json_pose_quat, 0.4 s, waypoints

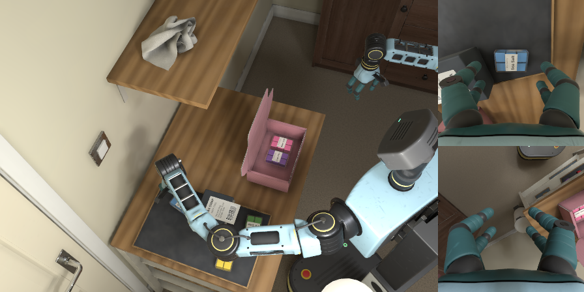R 437 -282 213, 0 0 -100, 0 100 0, 54, tips 19 -35 131, 19 35 131, -19 35 131, -19 -35 131. L 521 476 107, 0 0 -100, 94 33 0, 94, tips 19 55 131, 19 -55 131, -19 -55 131, -19 55 131. Base. Camera -135 630 1517, 45 -23 -86, -56 -83 -7
{"right": {"position": [0.437, -0.282, 0.213], "rotation": [0.001, 0.000, -1.000, 0.001], "gripper": 0.054, "thumb": [0.019, -0.035, 0.131], "index": [0.019, 0.035, 0.131], "middle": [-0.019, 0.035, 0.131], "ring": [-0.019, -0.035, 0.131]}, "left": {"position": [0.521, 0.476, 0.107], "rotation": [0.000, -0.579, -0.816, 0.000], "gripper": 0.094, "thumb": [0.019, 0.055, 0.131], "index": [0.019, -0.055, 0.131], "middle": [-0.019, -0.055, 0.131], "ring": [-0.019, 0.055, 0.131]}, "base": [0.000, 0.000, 0.000]}

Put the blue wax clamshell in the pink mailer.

{"left": {"position": [0.521, 0.476, 0.046], "gripper": 0.082, "thumb": [0.019, 0.049, 0.131], "index": [0.019, -0.047, 0.131], "middle": [-0.019, -0.048, 0.131], "ring": [-0.019, 0.048, 0.131]}}
